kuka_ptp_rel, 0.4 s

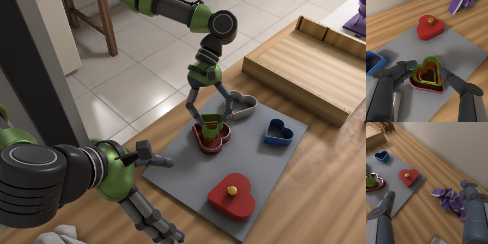R joints 14 5 98 54 -103 35, 583 -190 230, 62 34 -70, 57 -82 11, 126, tips 0 -75 146, 12 74 147, -12 74 147. L joints 7 2 80 49 -96 14, 523 119 92, 51 -47 -72, -76 -65 -11, 48, tips 0 34 146, 12 -28 146, -12 -36 147. Torso joints 818. Camera 721 -383 709, -32 56 -77, 86 50 0

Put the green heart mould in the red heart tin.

L: PTP_REL {A1 0.00, A2 -0.01, A3 -0.81, A4 -0.30, A5 0.80, A6 -0.92}
L: GRIP(33.4)
L: SET_middle({middle_x 0.0, middle_y 1.9, middle_z -1.0})
